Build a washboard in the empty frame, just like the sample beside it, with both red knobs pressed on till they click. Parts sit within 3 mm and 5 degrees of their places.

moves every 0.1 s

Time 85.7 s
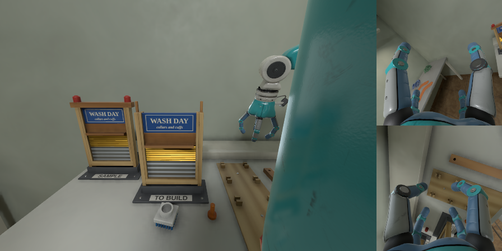C517 R560539358503597523453521414063t500462623i539500623m500538623r462500623e614457310 L383447200446507584583492555126t500573623i573500623m500427623r427500623e410502113 E446516

R525531479488514502500e492478503
R522533475488513502500e490483508
R519533471490513503500e489486510
R514529469492511503500e488488512
R508521472495507501500e490493512
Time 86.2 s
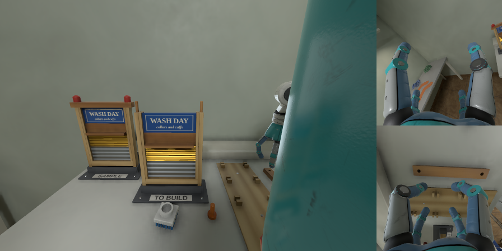C517 R571557343501600502432502426063t500462623i539500623m500538623r462500623e609448314 L383447200446507584583492555126t500573623i573500623m500427623r427500623e410502113 E446516

R503513479498505500500e493497509
R501508486e495498507
R500505491500502501500e496499506
R500502496
hold
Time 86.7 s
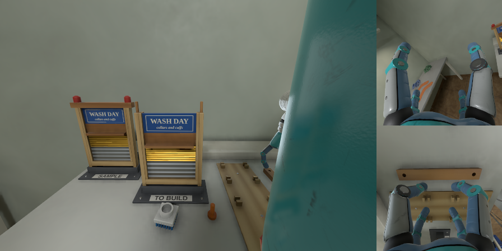C517 R572562336500600500428500430063t500462623i539500623m500538623r462500623e606447317 L383447200446507584583492555126t500573623i573500623m500427623r427500623e410502113 E446516

hold
R510509501500499499500
R519520501e489504518
R520528500e483509528
R515531500499499500500e482516531
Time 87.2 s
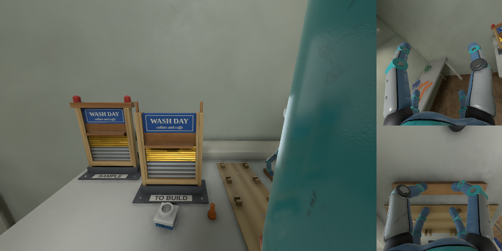C517 R579572336500600500429500429063t500462623i539500623m500538623r462500623e602449324 L383447200446507584583492555126t500573623i573500623m500427623r427500623e410502113 E446516

R508526500e485518526
R503518500e489515518
R501509500e494508510
hold
hold
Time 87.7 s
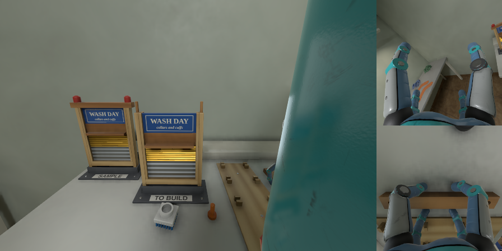C517 R580579336500600499430500429063t500462623i539500623m500538623r462500623e597455333 L383447200446507584583492555126t500573623i573500623m500427623r427500623e410502113 E446516

hold
Rt500505500i495500500m500495500r505500500
R500500500
Rt500505500m500495500r505500500
Rt500505500i496500500m500495500r505500500
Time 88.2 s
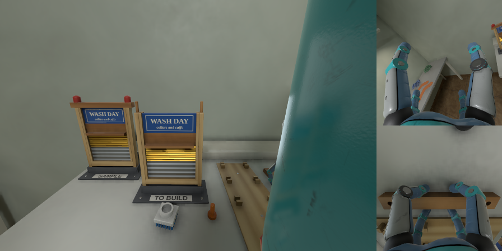C517 R580580336500600499430500429053t500467623i534500623m500533623r466500623e597455333 L383447200446507584583492555126t500573623i573500623m500427623r427500623e410502113 E446516

Rt500505500i496500500m500495500r505500500
Rt500505500i496500500m500495500r505500500
Rt500505500i496500500m500495500r505500500
Rt500505500i496500500m500495500r505500500
Rt500500499i496500500m500495500r502500500
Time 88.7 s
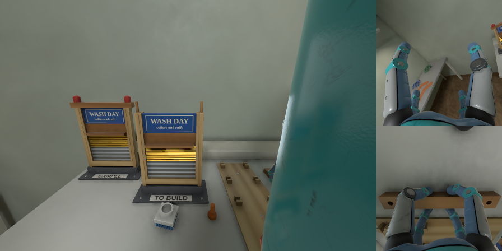C517 R580580336500600499430500429041t500473624i529500623m500528623r472500624e597455333 L383447200446507584583492555126t500573623i573500623m500427623r427500623e410502113 E446516

Rt500499500i496500501m500501500r500500499
R500498500t500502499i499500500m500498499r503500499
R500496500t500509498i493500498m500491497r511500497
R500490499500501500500t500514496i485500494m500482494r518500494
R500481499501503500500t500515494i480500491m500479491r521500491e503485489
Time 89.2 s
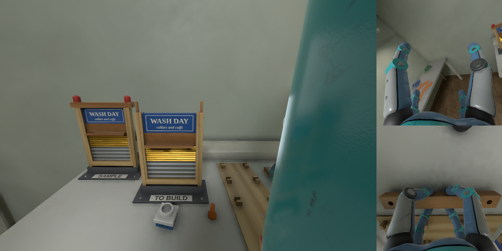C517 R580577335500600500429500430037t500475623i526500623m500525623r474500623e598454332 L383447200446507584583492555126t500573623i573500623m500427623r427500623e410502113 E446516

R501468500502506499500m500481492e506474479
R501458500502508499500i482500492e509467468
R499457502503509499500
R498462506504510499500
R493471518505510499500
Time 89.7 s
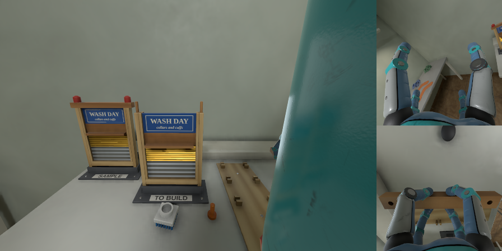C517 R580556338503600506418506443037t500475623i526500622m500525623r474500623e601438317 L383447200446507584583492555126t500573623i573500623m500427623r427500623e410502113 E446516

R487479528505511499500
R478478532506513500500
R469474531508516502500e504504498
R464471526508517503500e504506499
R462470522506517504500e502506503
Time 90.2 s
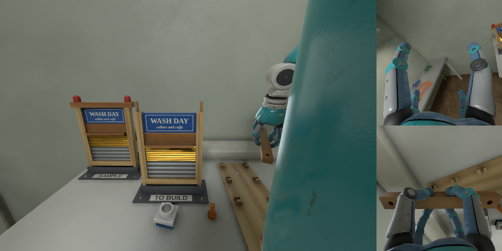C517 R564543354504598517405510469037t500475623i526500622m500525623r474500623e602437314 L383447200446507584583492555126t500573623i573500623m500427623r427500623e410502113 E446516

R460471519504517506500
R459471516503517507500
R460471513501517507500
R459472511500517507500
R459472509500517507500
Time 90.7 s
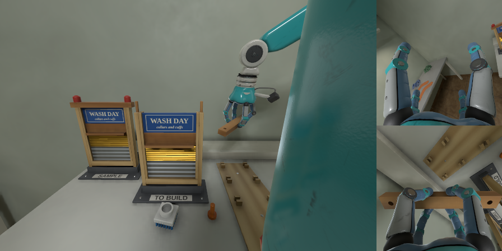C517 R544529362499598520400499499037t500475623i526500622m500525623r474500623e600441321 L383447200446507584583492555126t500573623i573500623m500427623r427500623e410502113 E446516

R458472507500517507500
R457472504499518506500
R456472502497518506500
R455472500496517506500
R455472497494516504500
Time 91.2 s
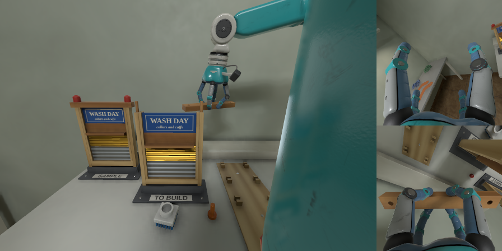C517 R517512364494598517407488535037t500475623i526500622m500525623r474500623e592449335 L383447200446507584583492555126t500573623i573500623m500427623r427500623e410502113 E446516

R454473493492516503500
R454474488492516501500i482499492r519499492
R455477481492515499500e453514527
R458481474492514498500e451508521
R465486466494513498500e457503514
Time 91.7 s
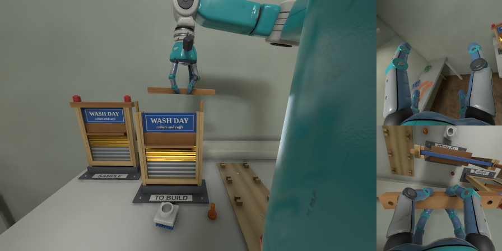C517 R494501355497600504420495559037t500475623i526500622m500525623r474500623e568458351 L383447200446507584583492555126t500573623i573500623m500427623r427500623e410502113 E446516

R473493461495512498500
R484499466497508498500i482499492r519499492
R493502474498505499500i482499492r519499492
R498502482499503500500i482499492r519499492
R500501488500502500500i482499492r519499492
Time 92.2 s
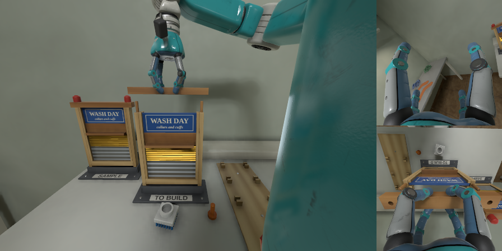C517 R486501339500600500429500571037t500475623i526500622m500525623r474500623e556459354 L383447200446507584583492555126t500573623i573500623m500427623r427500623e410502113 E446516

R500500493i482499492r519499492
Ri482499492r519499492
Ri482499492r519499492
R501499500i482498492r519498492
R501500500i482498492r519498492
R501505499499501500500i482498492r519498492
